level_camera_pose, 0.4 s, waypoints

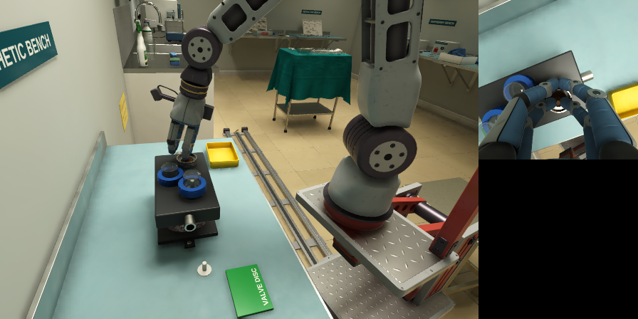R -129 324 582, -24 97 3, 9 0 100, 0, tips 18 -5 146, 18 7 146, -18 9 147, -18 -11 147. Base. Camera 490, 3 51 86, 100 -6 0
R468581395476597503509500600000t500500500i500500500m500500500r500500500 B500500500

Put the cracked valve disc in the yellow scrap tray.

R470571402476597503508500600000t500502499i500496499m500492498r500507498
